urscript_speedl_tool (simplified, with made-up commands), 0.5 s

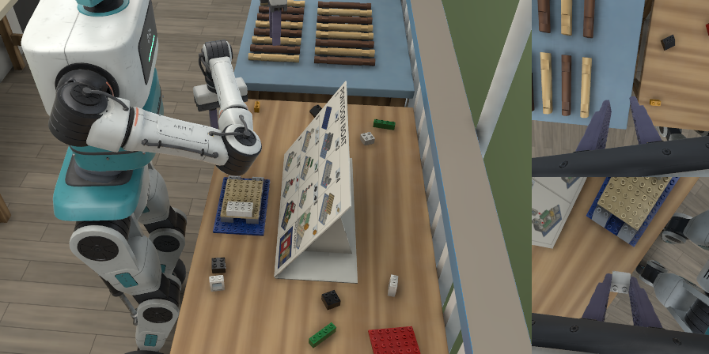R -124 969 1115, 0 100 0, -95 0 -32, 30. L 17 880 1471, 0 100 0, 16 0 -99, 34. Base. Camera 1067, -1 71 70, 100 1 0

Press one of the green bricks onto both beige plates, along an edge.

right: speedl(in_tool([0.001, 0.001, -0.001, 0.00, 0.00, 0.00]), a=5)
right: rq_move(255)
left: speedl(in_tool([0.002, 0.002, 0.000, 0.00, 0.00, 0.00]), a=5)
left: rq_move(186)
set_base([0.000, 0.000, -0.408])
